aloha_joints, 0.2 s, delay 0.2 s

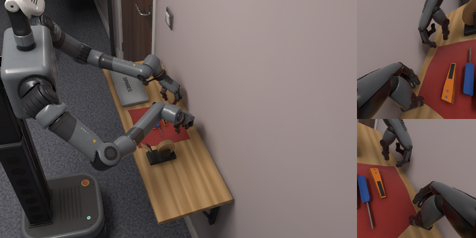R joints 39 39 -50 88 48 -51 11, 643 -104 918, 0 -1 -100, 80 60 0, 30, tips 17 24 124, 26 70 125, 6 70 125, -13 40 67. L joints 28 25 -36 90 27 -60 9, 635 89 918, 6 4 -100, -84 54 -3, 29, tips 17 -24 123, 26 -70 124, 6 -70 125, -13 -41 67. Torso joints 762. Base. Camera 254 -1188 2254, 22 63 -74, 97 -24 7
[0.485, 0.430, -0.623, 1.574, 0.472, -1.043, 0.157, 0.31, 0.017, -0.024, 0.123, 0.026, -0.070, 0.124, 0.006, -0.070, 0.125, -0.013, -0.041, 0.067, 0.679, 0.679, -0.873, 1.539, 0.829, -0.885, 0.198, 0.31, 0.017, 0.024, 0.124, 0.026, 0.070, 0.125, 0.006, 0.070, 0.125, -0.013, 0.040, 0.067, 0.762, 0.000, 0.000, 0.000]

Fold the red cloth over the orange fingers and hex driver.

[0.570, 0.491, -0.651, 1.508, 0.769, -0.992, -0.201, 0.31, 0.017, -0.024, 0.123, 0.025, -0.070, 0.124, 0.006, -0.070, 0.124, -0.013, -0.041, 0.067, 0.780, 0.671, -0.892, 1.406, 1.185, -0.876, -0.283, 0.31, 0.017, 0.024, 0.124, 0.026, 0.070, 0.125, 0.006, 0.070, 0.125, -0.013, 0.040, 0.067, 0.762, 0.000, 0.000, 0.000]
